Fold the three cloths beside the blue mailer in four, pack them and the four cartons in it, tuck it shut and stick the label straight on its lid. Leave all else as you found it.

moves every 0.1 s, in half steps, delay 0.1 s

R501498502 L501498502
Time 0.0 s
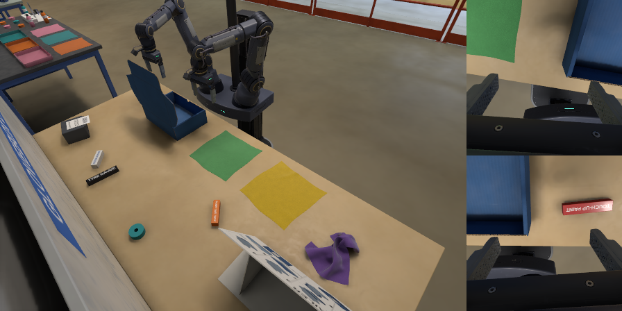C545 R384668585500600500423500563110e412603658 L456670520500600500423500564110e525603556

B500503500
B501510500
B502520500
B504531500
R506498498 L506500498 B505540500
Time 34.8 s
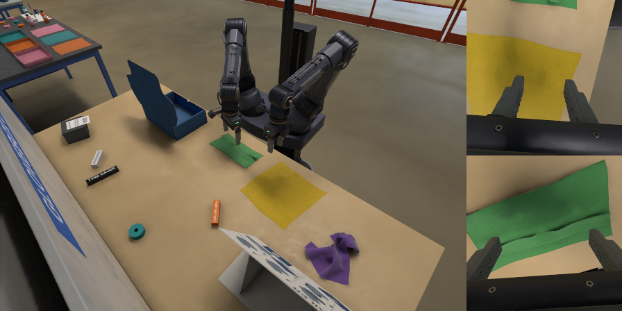C545 R487701478499600498446501584108e496605547 L533683440496600497573505568049e594604489

R506534492502474499500 L517486475503504495500
R504540499501484497500 L516486478503504497500
R501546504 L511488484501504497500
R502546506500498500500 L508490487501502497500
R504532505 L506494492
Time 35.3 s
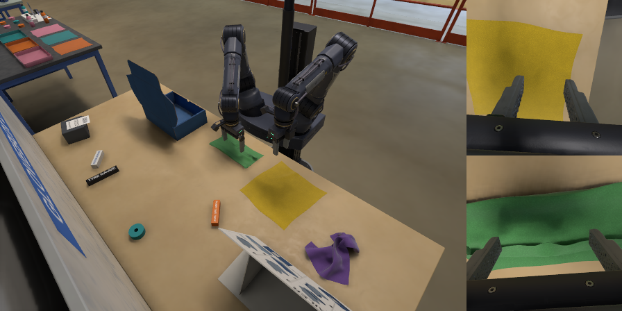C545 R488711477500600500432500574108e495608541 L537680434499600500575501566049e593604487

R501522504 L504496494499502498500
hold
R499502503 L501498502500500500500
hold
R501498502
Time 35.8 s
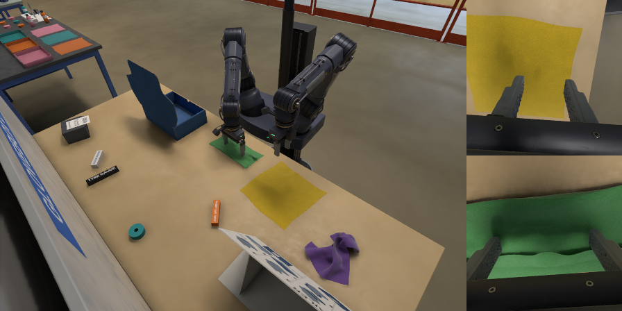C545 R488716477500600500432500573108e495610539 L538679432500600501576499565049e592605486

hold
hold
L499498504
hold
hold
L499498503
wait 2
R501500504
R504500507
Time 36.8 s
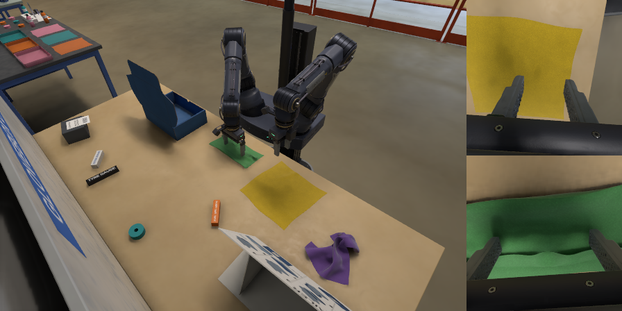C545 R489716477500600500432500574108e495610539 L538679432500600501576500565049e592605486

R505500509
R505500509
R506498506
R506496506
R504496507
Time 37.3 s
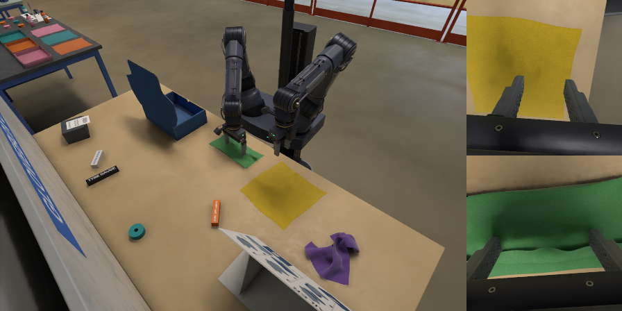C545 R490716478500600500432500573108e496609540 L538679432500600501576499565049e592605486

R504496507
R505494509
R507494508
R507494508
R508494510
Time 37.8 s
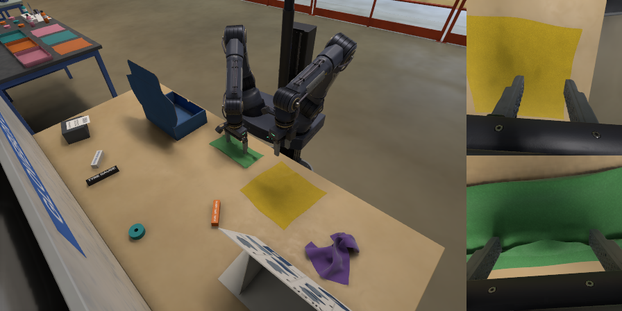C545 R492715480500600500432500574108e496608541 L538679432500600501576500565049e592605486

R508494510
R509496510
R510498511
R510500511
R508500510
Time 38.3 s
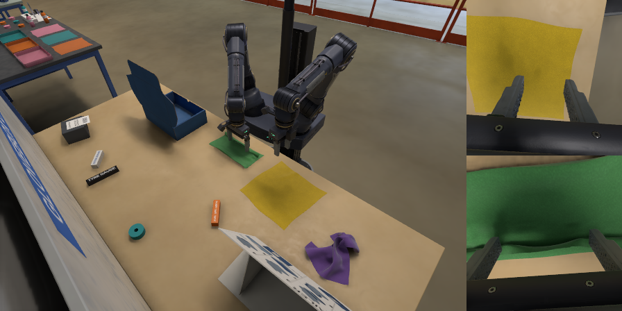C545 R494715483500600500432500574108e497607544 L538679432500600501576499565049e592605486

R508500510
R509502510
R509504510
R507506508
R504506507
